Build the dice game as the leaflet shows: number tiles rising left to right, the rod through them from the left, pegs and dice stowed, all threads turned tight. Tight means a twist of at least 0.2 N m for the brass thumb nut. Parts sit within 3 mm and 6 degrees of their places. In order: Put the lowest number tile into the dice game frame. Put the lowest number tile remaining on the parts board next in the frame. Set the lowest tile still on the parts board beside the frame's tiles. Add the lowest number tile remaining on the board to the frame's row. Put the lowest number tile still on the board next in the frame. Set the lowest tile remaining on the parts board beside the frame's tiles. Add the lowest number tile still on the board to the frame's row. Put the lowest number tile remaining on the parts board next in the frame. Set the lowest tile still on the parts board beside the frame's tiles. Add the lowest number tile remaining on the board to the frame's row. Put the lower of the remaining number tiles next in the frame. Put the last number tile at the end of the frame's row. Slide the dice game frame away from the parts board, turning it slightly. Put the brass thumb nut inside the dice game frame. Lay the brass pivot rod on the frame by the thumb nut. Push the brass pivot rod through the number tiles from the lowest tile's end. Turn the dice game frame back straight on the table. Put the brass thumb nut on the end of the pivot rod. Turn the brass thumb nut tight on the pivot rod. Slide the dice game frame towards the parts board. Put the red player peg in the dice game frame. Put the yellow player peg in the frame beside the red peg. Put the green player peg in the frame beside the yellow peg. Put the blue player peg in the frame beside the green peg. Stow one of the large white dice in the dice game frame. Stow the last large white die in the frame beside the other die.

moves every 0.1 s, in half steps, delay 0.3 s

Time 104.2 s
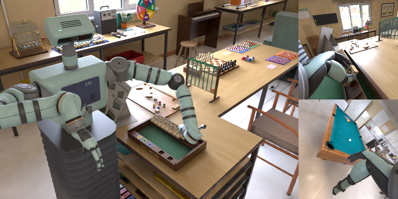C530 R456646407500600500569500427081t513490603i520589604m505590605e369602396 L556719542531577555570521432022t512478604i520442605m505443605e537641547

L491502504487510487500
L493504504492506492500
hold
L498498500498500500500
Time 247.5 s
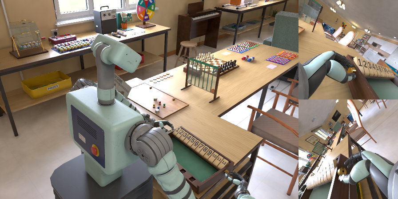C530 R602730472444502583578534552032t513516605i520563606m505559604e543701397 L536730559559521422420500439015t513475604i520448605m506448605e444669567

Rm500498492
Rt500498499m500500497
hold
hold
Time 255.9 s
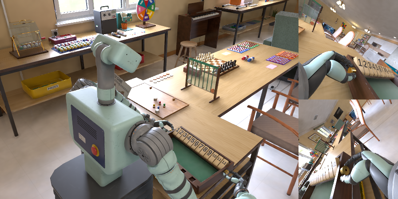C530 R600730475440501580575534556016t506519604i520557606m505538556e544700399 L536730559559521422420500439015t513476604i520448605m505448606e444669567

Rt513516497i491484494m500500501 Lt499487496
Rt515510498i493487495
hold
Rt514510497i493487494
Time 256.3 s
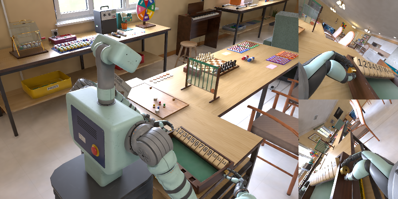C530 R600730475440501580575534556002t500528605i526548606m505538557e544700399 L536730559559521422420500439015t513476604i520448605m505448606e444669567

Rt513512496i492486493m500500501
R498496498500498500500t513513495i492486493
Rt512515495i493485493
Rt511516494
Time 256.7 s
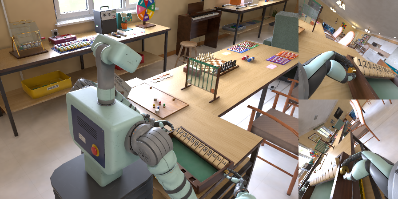C530 R600730475440501580575534556004t504526605i525549606m505538558e544700399 L536730559559521422420500439015t513475604i520448605m505448606e444669567

Rt510518494
R498498498i499482494
Rt502499500i497501500
Rt501496500i498504500
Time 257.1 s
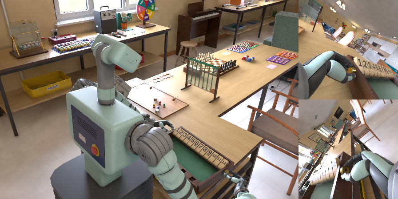C530 R600730475440501580575534557010t510523605i517553606m505538559e544700399 L536730559559521422420500439015t513475604i520448605m505448606e444669567

Rt500495499i500504499
Rt496497499i504502499
Rt489500500i509499500
Rt485505500i513495500
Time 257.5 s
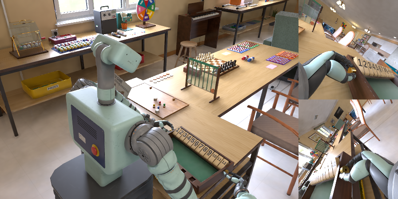C530 R600730475439501580575534557013t514521605i513556606m505538559e544700399 L536730559559521422420500439015t513475604i520448605m505448606e444669567

Rt487507500i511493500
Rt496509500i504492500
Rt506513499i496488497
Rt512516498i491484495
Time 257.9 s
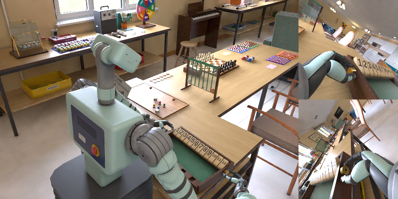C530 R600730474439501580575534557015t504520604i522556606m505538559e544700399 L536730559559521422420500439015t513475604i520448605m505448606e444669567

Rt514510499
Rt514509498
Rt514510498
Rt513511497i493486494
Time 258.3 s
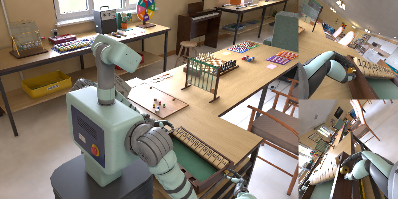C530 R600730475439501580575534557002t501529604i525549606m505538559e544700399 L536730559559521422420500439015t512476604i520448605m505448606e444669567

Rt513513496i493485493
Rt513514495i493485493
Rt512516494i494484493
hold
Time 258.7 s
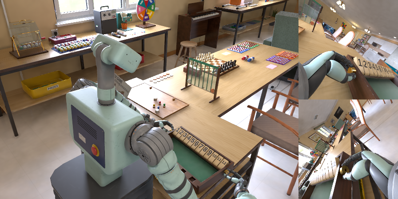C530 R600730474439501580575534557005t505526605i524551606m505538559e544700399 L536730559559521422420500439015t513475604i520448605m505448606e444669567

Rt510518493i497482493
Rt504499499i496500499 Lm501507496
Rt502497499i497503499
Rt501496500i500504500
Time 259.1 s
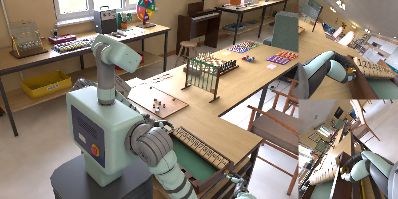C530 R600730475439501580575534557010t510523605i517554606m505538559e544700399 L536730559559521422420500439015t513475604i520448605m505448606e444669567

Rt498497500i502503500 Lm499506497
Rt492499500i508500500
Rt487503500i513496500
Rt486507500i513493500
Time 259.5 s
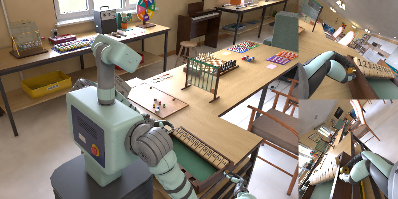C530 R600730475439501580575534557015t514520604i512557606m505538559e544700399 L536730559559521422420500439015t512476604i520448605m506448605e444669567

Rt492508500i507493500
Rt502511499i499490498
Rt510515499i492485496
Rt513515497i491483494
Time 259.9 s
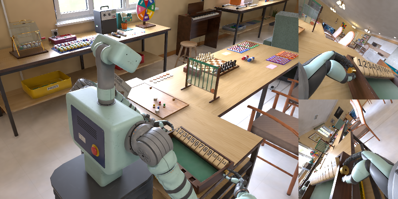C530 R600730474439501580575534557012t502521605i525555606m505538559e544700399 L536730559559521422420500439015t512476604i520448605m505448605e444669567

Rt514509499i492487495
Rt514510498i492487494
Rt514510497i491487494 Lt502487496
Rt513512496
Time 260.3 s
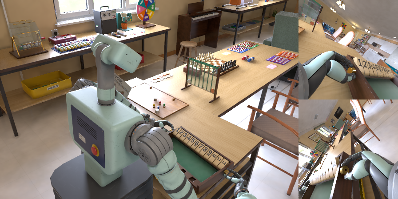C530 R600730474439501580575534557002t501529605i526548606m505538559e544700399 L536730559559521422420500439015t511476604i520448605m505448605e444669567

Rt513514495
Rt513515494i494484493
Rt512516494
hold
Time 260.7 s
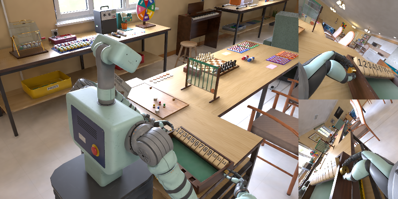C530 R600730475439501580575534557006t505525605i522551606m505538559e544700399 L536730559559521422420500439015t513475604i520448605m505448605e444669567

Rt510518494i498482493
Rt504498500i496501500
Rt503495500i497504500
Rt500496500
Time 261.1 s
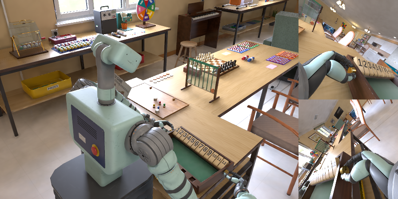C530 R600730475440501580575534557010t510523604i517554606m505538559e544700399 L536730559559521422420500439015t513475604i521448605m505448605e444669567

Rt494498499i505502499
Rt488501500i511498500
Rt486505500i514495500
Rt489508500i509493500
